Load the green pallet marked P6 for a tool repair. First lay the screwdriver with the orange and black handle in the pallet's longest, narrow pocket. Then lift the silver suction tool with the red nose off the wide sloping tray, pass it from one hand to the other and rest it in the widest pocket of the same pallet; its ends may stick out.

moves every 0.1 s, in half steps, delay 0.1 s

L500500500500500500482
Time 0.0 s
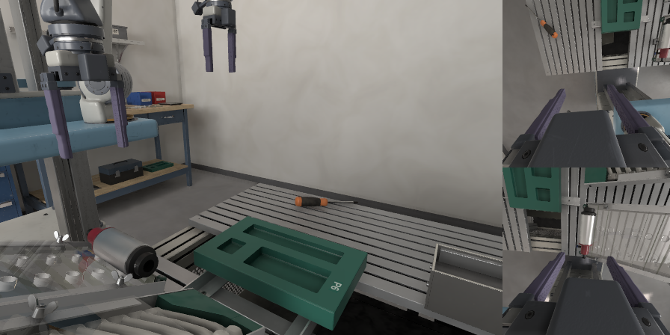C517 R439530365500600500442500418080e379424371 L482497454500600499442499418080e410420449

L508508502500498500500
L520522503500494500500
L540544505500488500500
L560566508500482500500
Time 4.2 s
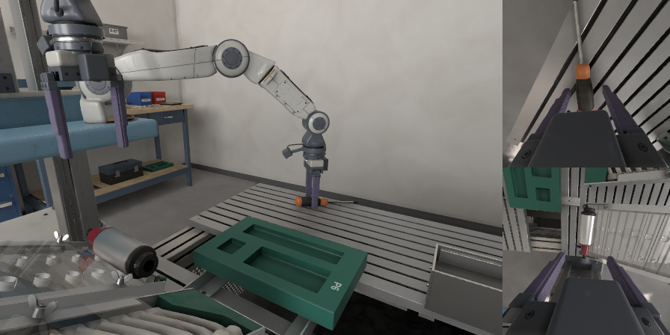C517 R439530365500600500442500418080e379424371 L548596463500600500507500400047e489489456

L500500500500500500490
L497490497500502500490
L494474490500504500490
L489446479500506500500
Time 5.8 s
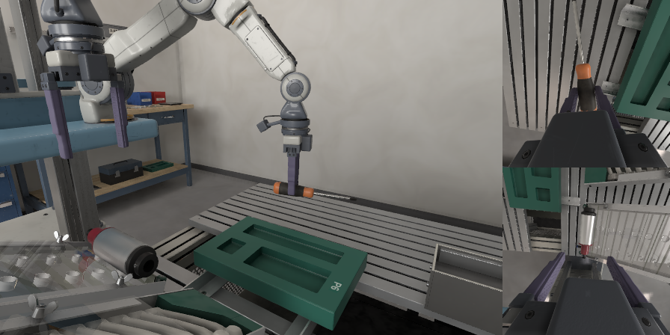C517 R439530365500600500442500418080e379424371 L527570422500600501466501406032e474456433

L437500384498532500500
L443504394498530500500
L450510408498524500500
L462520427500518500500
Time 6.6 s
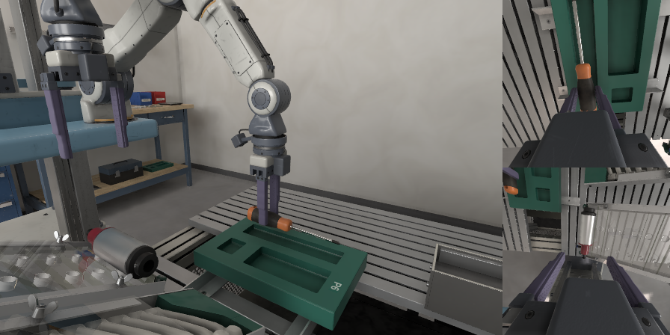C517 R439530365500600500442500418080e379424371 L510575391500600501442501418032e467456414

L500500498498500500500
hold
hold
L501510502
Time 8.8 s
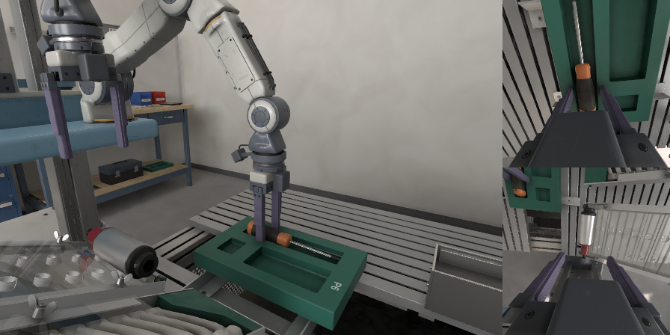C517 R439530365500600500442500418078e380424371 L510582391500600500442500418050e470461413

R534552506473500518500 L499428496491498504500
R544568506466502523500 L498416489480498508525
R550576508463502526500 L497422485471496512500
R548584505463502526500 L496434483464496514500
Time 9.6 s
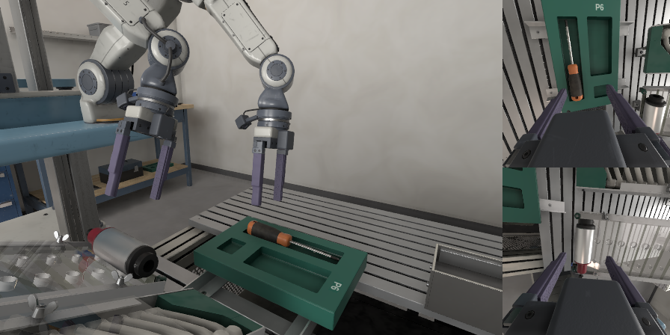C517 R451552366476591467447459426075e413445380 L510561387491596474446473420075e466449424

R494526490 L497444479459496515500
R497510495 L499446479460496513500
L498448481462496514500
L498456483467496511500
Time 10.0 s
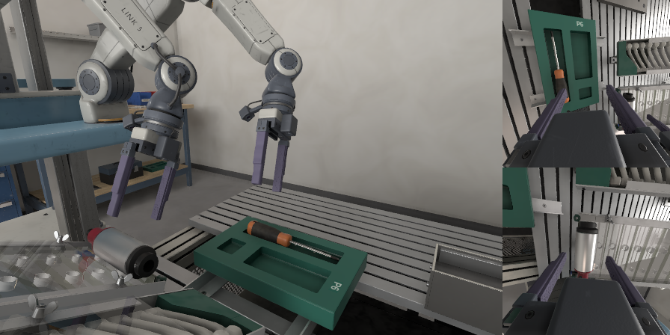C517 R451559365474590465447456427075e417449381 L509552383484586452451451428075e467448430

L499464487473498508500
L499478494482498506500
L499488496
hold
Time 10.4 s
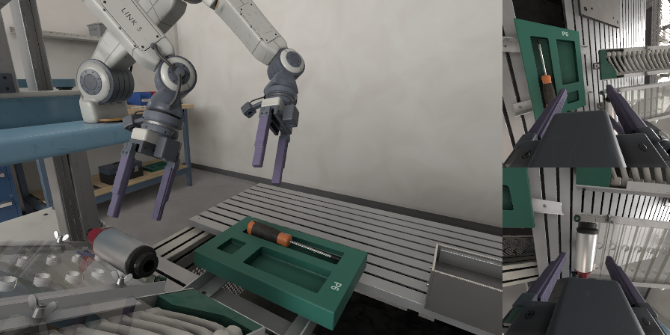C517 R451559364474590465447456427075e417449381 L509545381481576438455437437075e468448433

hold
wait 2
R497510495
R494524492
R487540485
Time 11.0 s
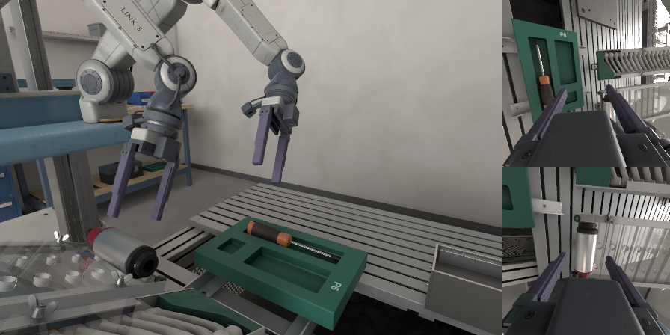C517 R451559364474590465447456427075e417449381 L509544381481575436456436438075e468448434

R486550480
R485554478
R484552480
R486546482
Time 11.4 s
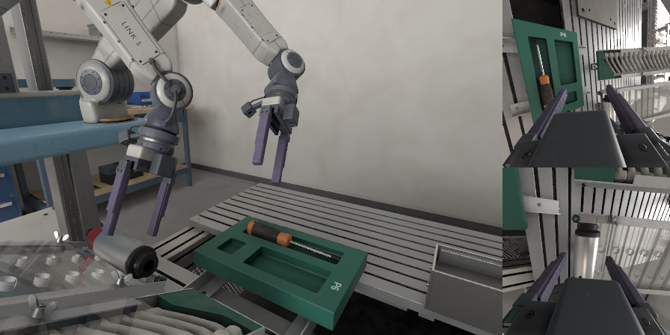C517 R449567361474590465447456427075e420452379 L509545381481575437456436438075e468448434

R489536485
R492524490
R497514495
hold
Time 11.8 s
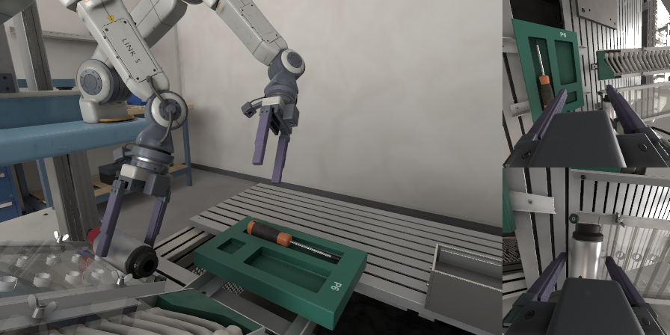C517 R447573359474590465447456427075e422456378 L509545381481575437456436438075e468448434

R500502500
hold
R500500500500500500460
R500500500500500500460
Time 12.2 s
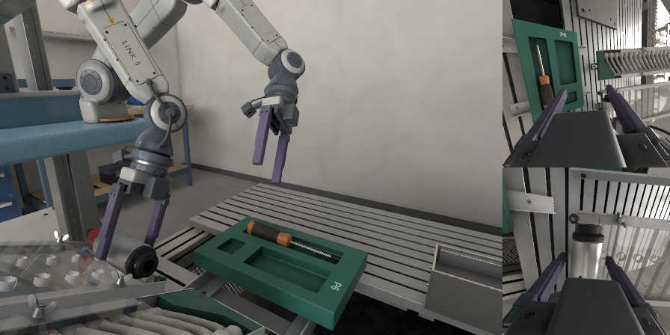C517 R447574358474590465447456427075e422456378 L509544381481575437456436438075e468448434

R500500500500500500460
R498500500500500500490
R500500500500500500490
R500500500500500500490
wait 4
R503484507
R509466512
R525442516507500496500
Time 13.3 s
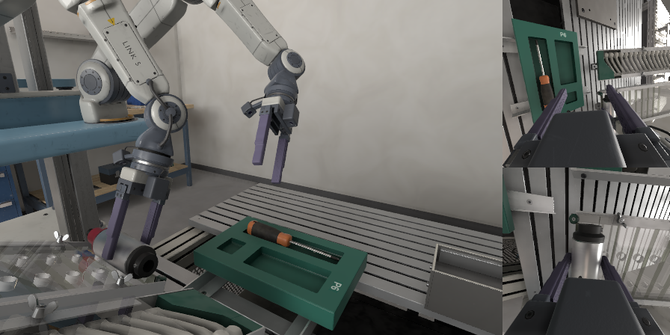C517 R447574359474590465447456427054e422456378 L509545381481575437456436438075e468448434

R539430516515500489500
R550436506525500481500
R554454496532500477500
R555472486537498476500
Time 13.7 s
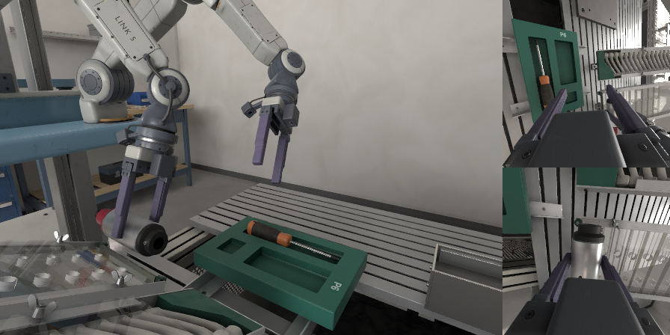C517 R452564361479593471445464425054e417449377 L509544381481575437456436438075e468448434

R556480482537498474500
R556482482537498474500
R555482486535500473500 L498498500
R556482489537500474500 L487498493
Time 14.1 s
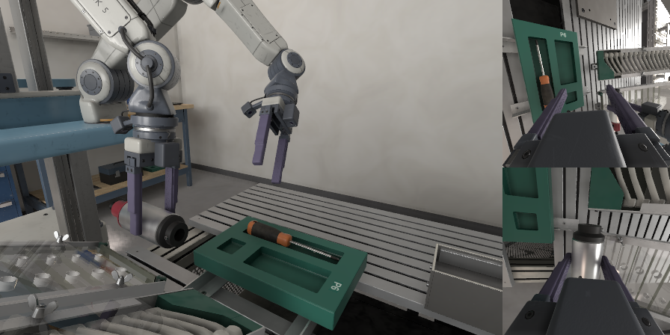C517 R462560359494599492442490419054e414445368 L509544381481575436456436438075e468448434

R558482491537500474500 L475496486
R559480493537500474500 L457494475
R561480496537500472500 L444492468
R560480500537500472500 L435490464
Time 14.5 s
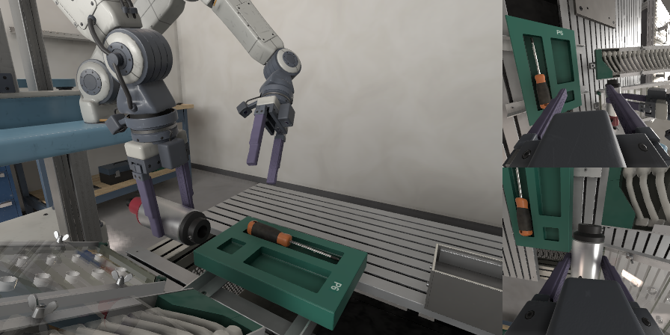C517 R471558357509599514442516420054e413445360 L506544379481575437456436437075e466446433

R559480502537500472500 L433490463
R559478504535498473500 L433490463
R555478503533498475500 L435490464
R545482502527498480500 L444490468
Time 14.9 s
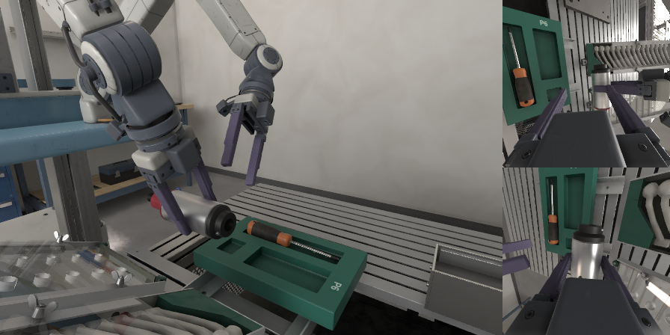C517 R482555357524591534447542426054e414449353 L495543372481575437456436437075e460441429

R533486502522500487500 L455492475
R518490500512500493500
L487498495
R502496500502500499500
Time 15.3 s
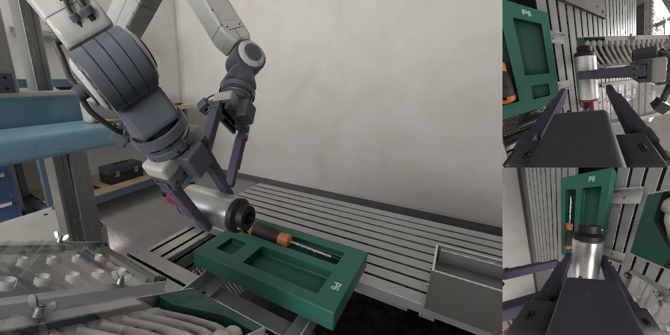C517 R488553357532583546452556433054e415452349 L487541368481575437456436437075e455438427

hold
hold
hold
R498498500 L498510489
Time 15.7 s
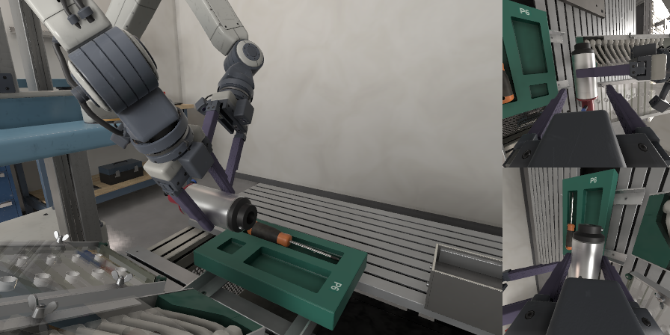C517 R489552358533582547453557433054e415453349 L486541368481575437456436437075e454438427

L495524478
L492538465
L489546460
L488544462
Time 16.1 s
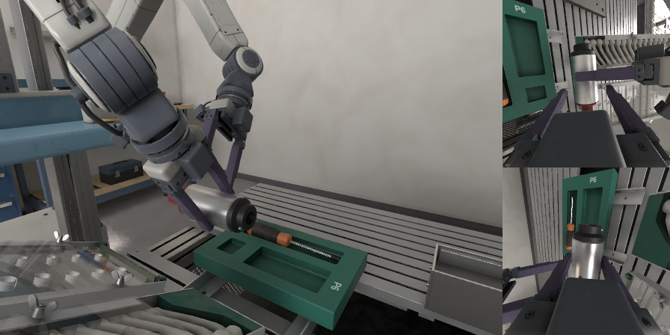C517 R488552357533582547453557433054e415453348 L485545364481575437456436437075e456440425

L491538467500500500500
L493524478
hold
hold
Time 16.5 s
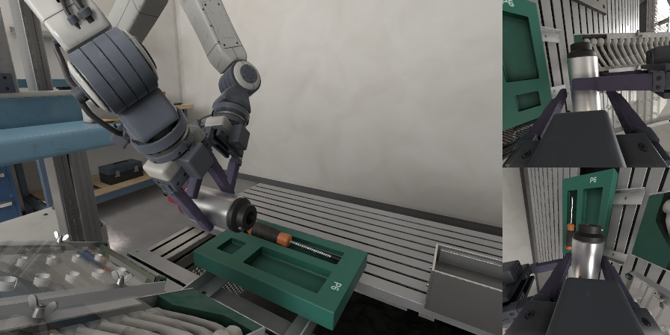C517 R488552357533582547453557433054e415453348 L484551358480575437456436437075e458444420

hold
hold
L500500500500500500460
L500500500500500500460
L500500500500500500460
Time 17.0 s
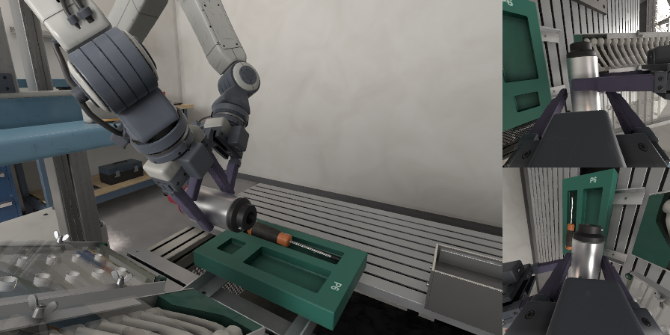C517 R488552357533582547453557433054e415453348 L484552358481575437456436437058e459444419

R500498502 L498498500500500500490
L498498500500500500490
L498500500500500500490
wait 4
R500500502500500500521
hold
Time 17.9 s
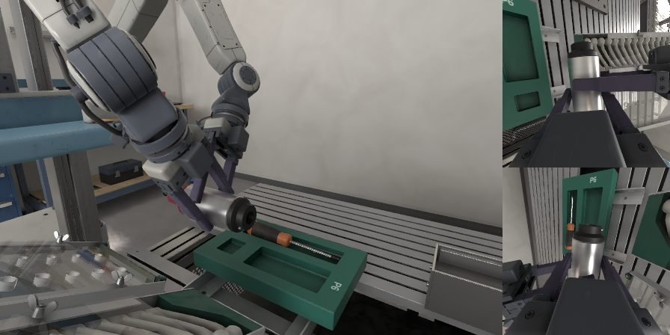C517 R488552357533582547453557433054e415452348 L484552358481575437456436437054e459444419

L500498498
hold
R497492495
R491478486
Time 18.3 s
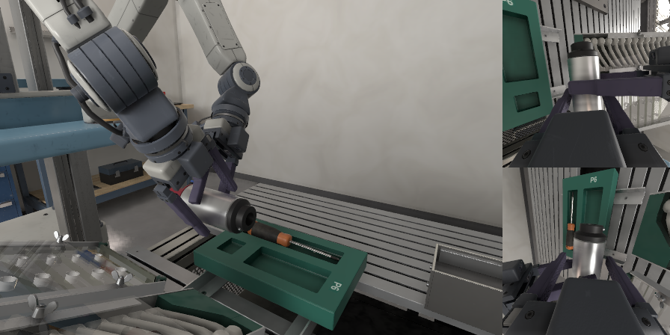C517 R488552358533582547453557433075e415452349 L484552358481575437456436437054e459444419

R480454473 L503500503502500499500
R465430457 L511504505507500496500
R445422444 L525512508514500491500
R421430434 L541520510524502485500
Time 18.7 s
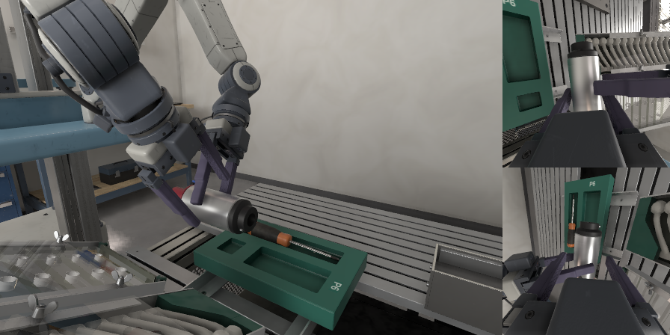C517 R485544353533582547453557433075e411449348 L485553359481577439455438436054e459444419

R403448432 L553526512531502481500
R397460432 L560530514537502476500
R407470441 L562530517539500474500
R427478454 L566530518539500474500
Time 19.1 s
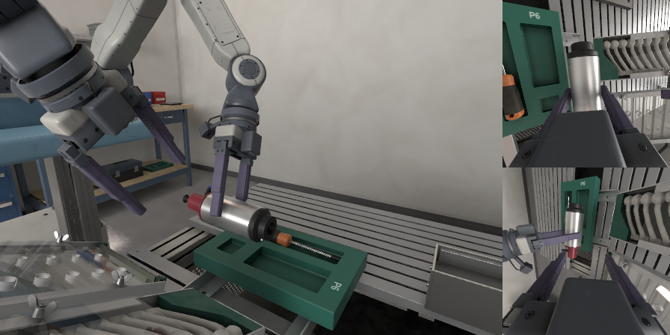C517 R469535341533582547453557433075e400440344 L493558361490589455448456426054e459446416

R452486470 L566528516539500474500
R473492483 L566528516539502474500
L565534513537502476500
L565540511534500477500
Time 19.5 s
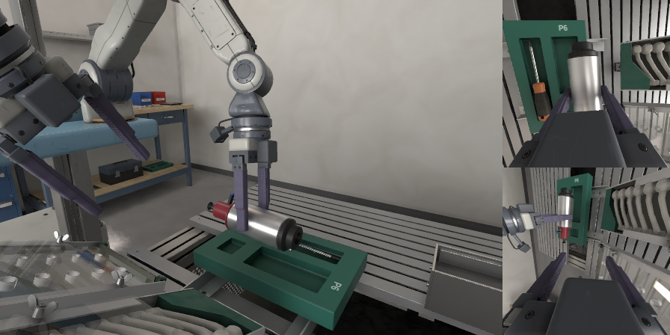C517 R461533336533582547453557433075e393436342 L504563364503597477444482419054e459450411

L556546505527500482500
L540546497
L522538495
L509522496
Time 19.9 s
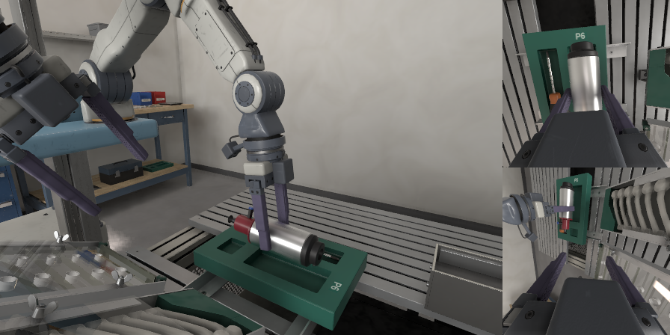C517 R461533336533582547453557433075e393436342 L513571364512599491443500418054e462458404

R500500502
hold
hold
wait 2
L500496500
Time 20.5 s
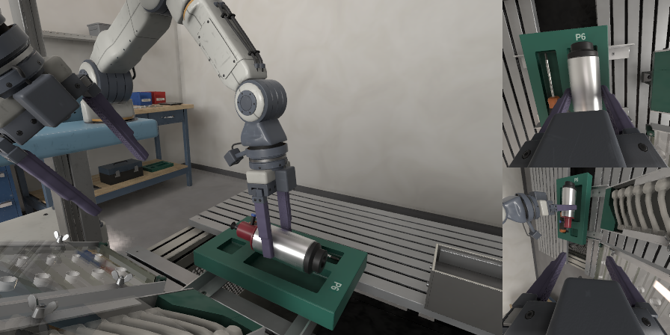C517 R461533336533582547453557433075e393436342 L513574364512599491443500418054e463461403

L500494500
hold
L500494500
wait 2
L500510500
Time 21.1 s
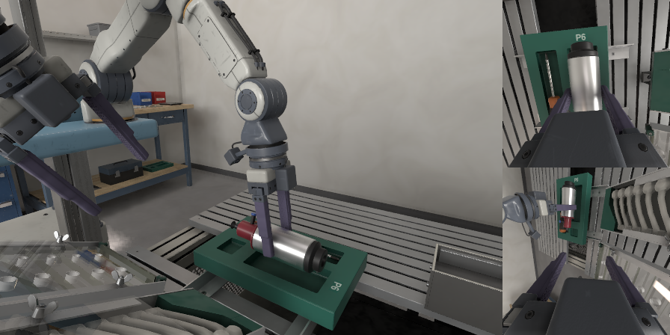C517 R461533336533582547453557433075e393436342 L514573364512599491443500418054e463461403

L500522502
L500530502
L500528502
L500524500
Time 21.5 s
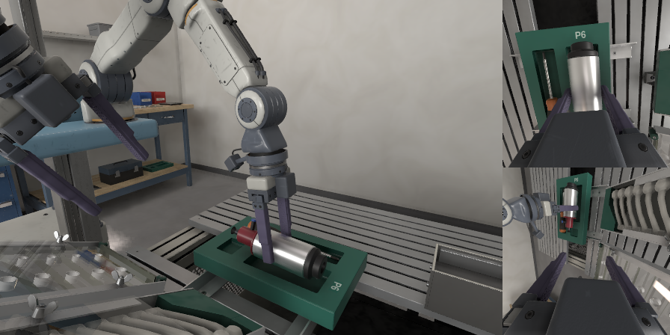C517 R461533336533582547453557433075e393436342 L514577364512599491443500418054e464463403

L498520500
L500512500
hold
L500500500
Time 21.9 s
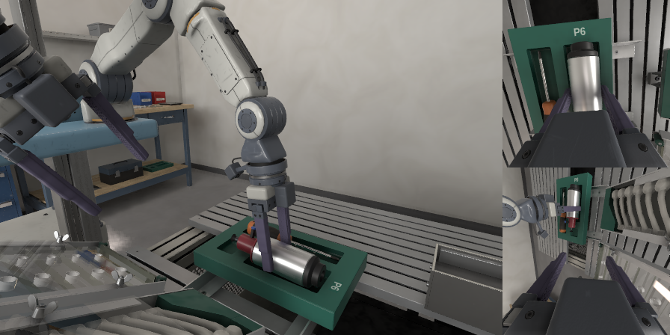C517 R461533336533582547453557433075e393436342 L513581364512599491443500418054e465465402

hold
hold
L500496500500500500520
hold
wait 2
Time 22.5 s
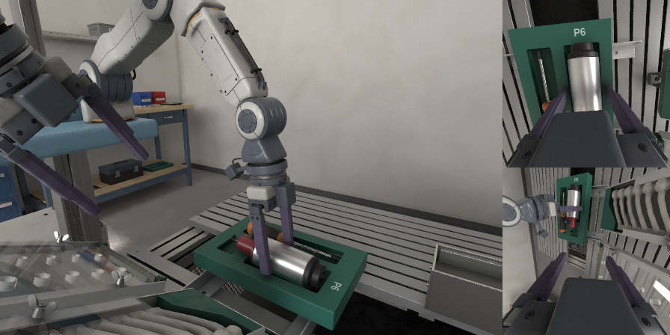C517 R461533336533582547453557433075e393436342 L514580364512599491443500418074e465465402

L498492501
L495478503
L492452506
L489424512
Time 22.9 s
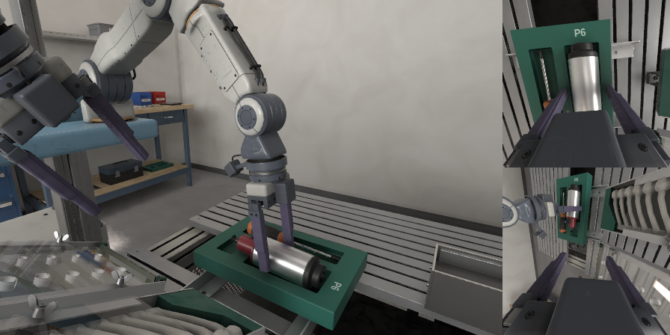C517 R461533336533582547453557433075e393436342 L513578365512599491443500418074e465464402

L484404525
L475398543
L469404561
L467412570
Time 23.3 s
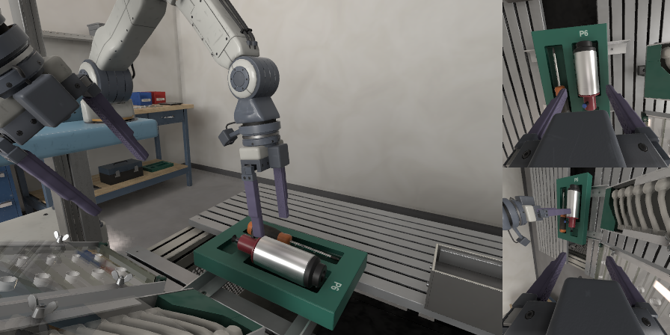C517 R461533336533582547453557433075e393436342 L510563369512599491443500418074e460453407

L472426565
L479444553
L486464534
hold
